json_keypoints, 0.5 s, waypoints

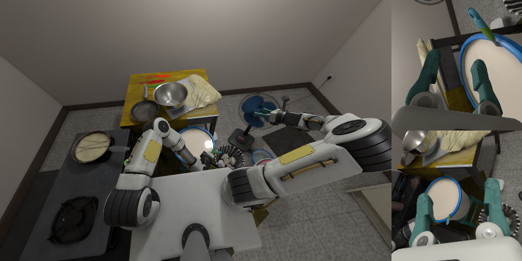R 415 -418 953, 73 49 -47, 42 -87 -26, 72. L 333 -163 709, 70 -54 -47, -21 47 -86, 43. Camera 11 -12 1488, 53 -7 -84, -14 -99 0
{"right": {"points": [327.1, -477.2, 1009.1, 395.9, -378.2, 964.6, 434.4, -458.4, 941.0]}, "left": {"points": [248.4, -98.3, 765.3, 326.2, -147.8, 682.3, 339.4, -177.5, 736.2]}}

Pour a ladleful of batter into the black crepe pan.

{"right": {"points": [327.1, -477.3, 1008.9, 395.9, -378.3, 964.6, 434.4, -458.4, 940.9]}, "left": {"points": [211.0, -166.8, 738.5, 289.7, -213.8, 654.9, 325.2, -202.6, 705.8]}}
